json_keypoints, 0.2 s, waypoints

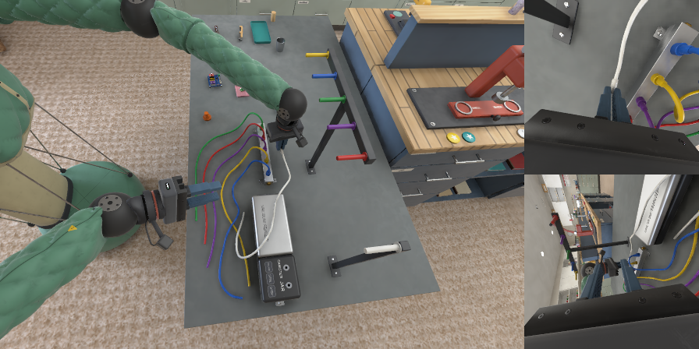R 737 -411 212, 94 19 -29, -25 -22 -94, 33. L 979 -205 45, 0 0 -100, -100 -9 0, 5. Camera 764 -639 742, 16 43 -89, 97 -21 8
{"right": {"points": [624.4, -433.6, 247.3, 743.5, -405.0, 237.0, 730.3, -416.4, 187.4]}, "left": {"points": [979.1, -204.9, 165.2, 966.9, -205.8, 45.1, 991.8, -203.5, 45.2]}}

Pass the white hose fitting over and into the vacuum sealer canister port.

{"right": {"points": [628.5, -431.4, 244.5, 746.9, -399.7, 235.6, 734.7, -412.1, 185.8]}, "left": {"points": [977.4, -209.1, 179.2, 966.8, -211.6, 59.3, 987.1, -209.9, 59.2]}}
